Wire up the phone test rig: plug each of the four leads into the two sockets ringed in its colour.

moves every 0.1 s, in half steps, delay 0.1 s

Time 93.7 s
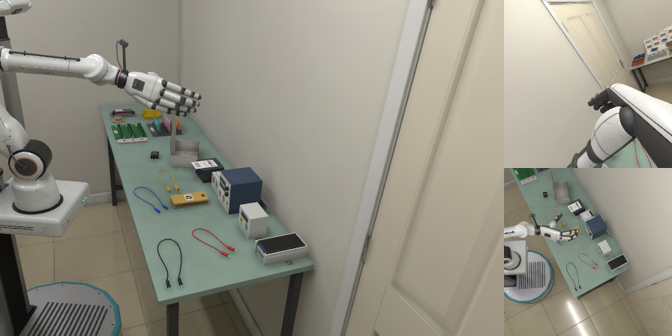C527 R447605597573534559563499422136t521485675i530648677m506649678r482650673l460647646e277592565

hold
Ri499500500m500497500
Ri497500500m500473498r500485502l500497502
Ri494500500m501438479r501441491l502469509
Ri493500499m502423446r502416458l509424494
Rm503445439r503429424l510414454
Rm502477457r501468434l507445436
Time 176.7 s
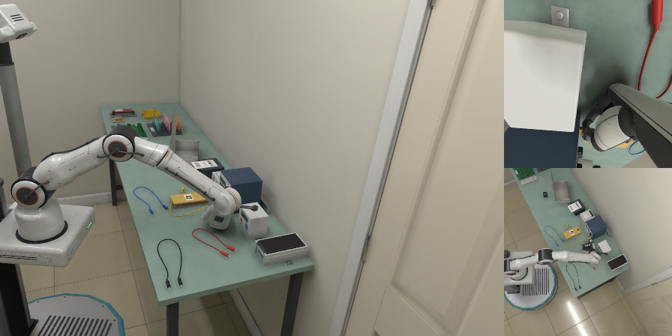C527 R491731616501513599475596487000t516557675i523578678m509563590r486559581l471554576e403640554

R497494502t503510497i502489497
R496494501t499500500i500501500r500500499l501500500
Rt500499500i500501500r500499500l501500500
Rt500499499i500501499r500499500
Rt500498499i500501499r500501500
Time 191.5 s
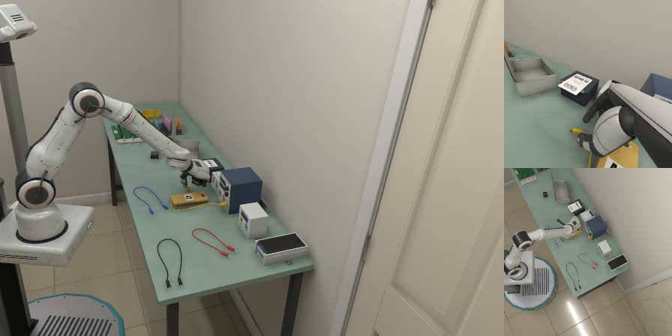C527 R449732662477590536580496560012t522542677i527590678m504562606r486557594l470556585e370613575

R493514504500518500500m498500499
R495518503499514498500i501501500
R496518501499508498500m498500499
R496514498i501501500m498500500
R498508497m497500500
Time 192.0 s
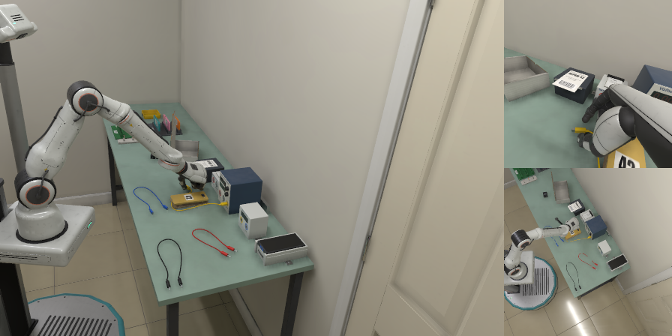C527 R448736663482591539587496549012t522542677i529589678m502562606r486557594l470556585e368612577

R499502498
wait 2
R499500498i499502500
Rr500499499
hold
Rr499499499
Rm499500500
hold
Rt499495500i501505500
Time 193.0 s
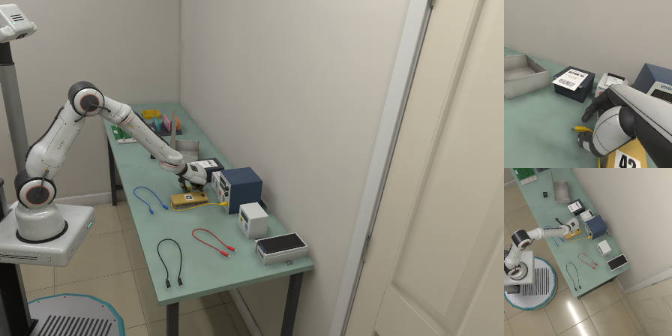C527 R448737663482591539587496549012t522543676i530590678m501561605r485557594l470556585e369613578

Rt499494500
R499496498t499494500
Rt499495500
hold
Rt500501500r499500500
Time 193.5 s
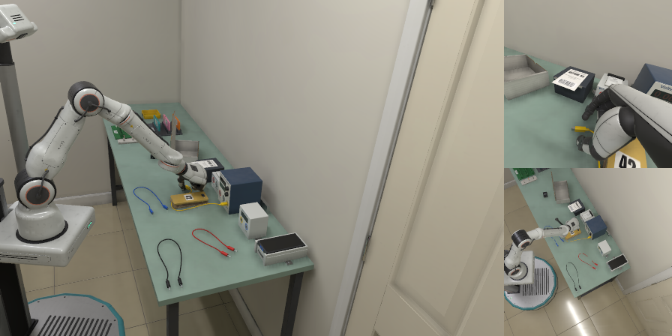C527 R448737663482591538587496549020t521536676i532595678m501561605r485557594l470556585e369613578

hold
hold
hold
Rr499500500
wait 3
R497488499502494499500t500501500i497506500m500501500r501500499
R497478499502488499500t500504500i497502500
R502476499500486500500i498502500
R502480499498486501500t500504500i499501500
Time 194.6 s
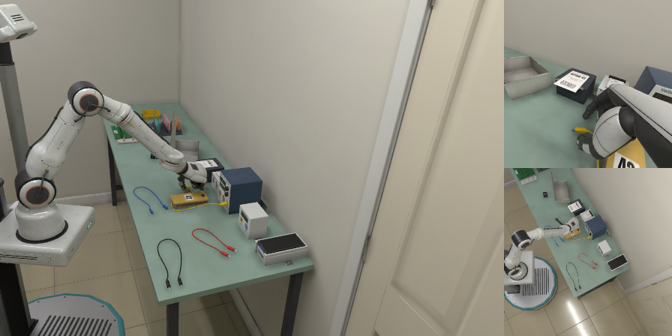C527 R448735663481590538585495553020t521539676i530599678m501562605r484557594l469556585e369612577

R499486498500488500500t500503500
R498492497500492500500t500503500
R499494498501496502500t500503500
Ri499500500
Rt500503500
